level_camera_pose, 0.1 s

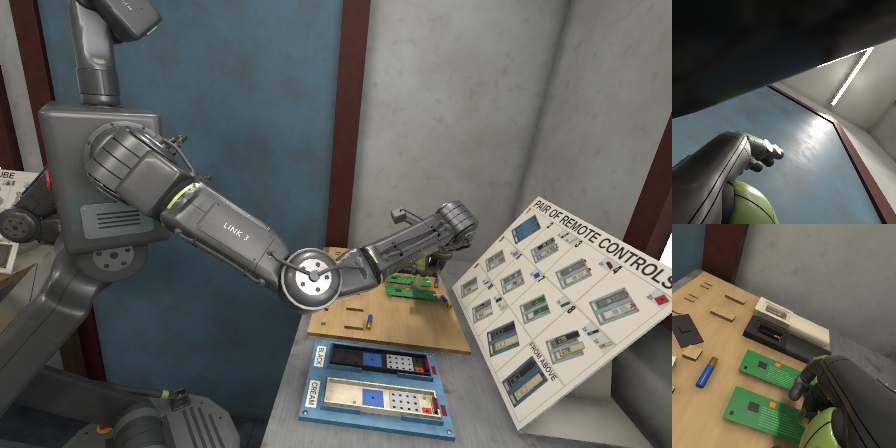R 208 380 709, -18 98 4, 24 0 97, 29, tips 16 16 107, 16 77 107, 6 43 74, -10 40 66, -21 39 60. L -365 172 928, 82 -49 29, 50 87 6, 96, tips 15 12 123, 21 -106 124, 4 -106 125, -13 -107 122, -28 -104 102. Base. Camera 435, 3 33 94, 100 -8 0
R552595427482598504524500597029t500500500i500500500m500500500r500500500l500500500 L409543482582451529550587506096t500500500i500500500m500500500r500500500l500500500 B500500500

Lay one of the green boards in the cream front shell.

R554599432482598502511500599030l500500499 L409543482582451529550586506096
